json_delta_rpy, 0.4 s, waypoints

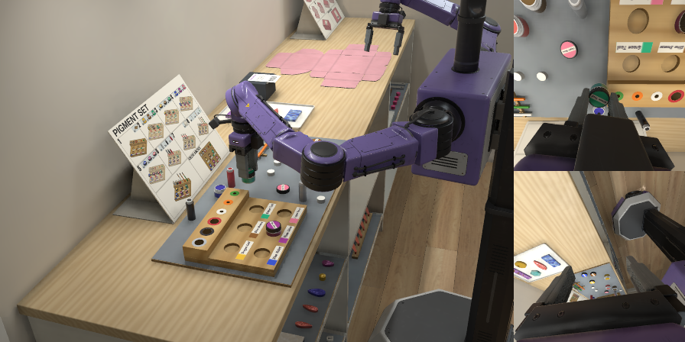R 401 -393 236, 2 39 -92, -100 6 0, 94. L 531 321 107, 1 0 -100, 3 100 0, 37. Base. Camera -207 1497 885, 45 -75 -49, -87 -49 -6

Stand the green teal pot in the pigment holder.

{"right": {"position": {"x": 0.0, "y": 0.4, "z": 0.0}, "rotation": {"roll": -0.1, "pitch": 0.0, "yaw": 0.0}}, "left": {"position": {"x": -53.1, "y": 59.6, "z": -17.1}, "rotation": {"roll": -0.1, "pitch": 0.7, "yaw": 32.4}, "grip": 0.00}}
